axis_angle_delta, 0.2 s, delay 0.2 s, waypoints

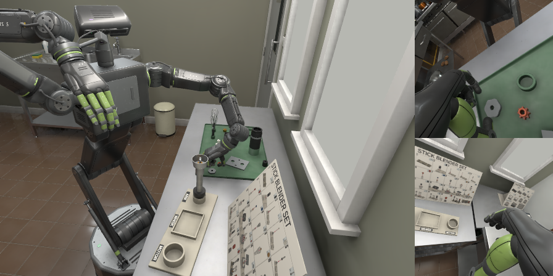R 392 -244 443, 0 0 -100, 100 0 0, 96, tips 15 -12 123, 21 106 124, 4 106 125, -13 107 122, -28 104 102. L 421 210 35, 0 1 -100, 78 63 0, 30, tips 16 -16 107, 16 -77 108, 6 -44 74, -10 -40 66, -21 -40 59. Base. Camera 953 -516 721, -53 68 -51, 78 63 3

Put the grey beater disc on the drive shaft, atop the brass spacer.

right position: 0.0 0.0 0.0; rotation: -0.18 -0.98 -0.05 0.1
left position: -0.1 0.0 -2.5; gripper: 3.0; thumb: 0.0 -0.1 0.1; index: 0.0 0.0 0.0; middle: 0.0 0.0 0.0; ring: 0.0 0.0 0.0; little: 0.0 0.0 0.0
base: 0.0 0.0 0.0
